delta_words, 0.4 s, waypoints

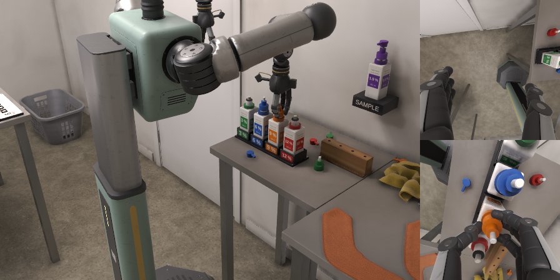R 228 702 1470, 0 100 0, 44 0 90, 29, tips 0 -20 144, 23 11 144, 0 26 148, -23 9 143. L -36 563 1847, 0 100 0, 48 0 -88, 126, tips 0 76 145, 23 -74 147, 0 -74 147, -23 -74 147. Base. Camera 1720, -2 48 88, 100 3 0

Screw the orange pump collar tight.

R away 1 cw 1 open 2t500499500i500501500m500501500r500501500 L away 1 tipaway 0 B500500500
